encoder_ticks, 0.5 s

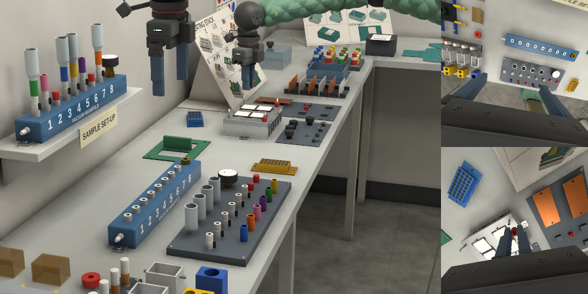R joints 95 52 -98 104 -88 85 -110, 775 -271 104, 0 0 -100, -29 -96 1, 13. L joints -21 121 21 101 118 -82 21, 693 557 328, 0 0 -100, 0 -100 0, 110. Torso joints 639. Base. Camera 194 1803 678, 29 -90 -34, -95 -31 0
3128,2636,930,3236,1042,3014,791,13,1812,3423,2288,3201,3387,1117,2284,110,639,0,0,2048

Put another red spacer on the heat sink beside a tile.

3117,2620,931,3218,1038,3004,806,8,1813,3423,2288,3202,3387,1116,2284,110,639,0,0,2048
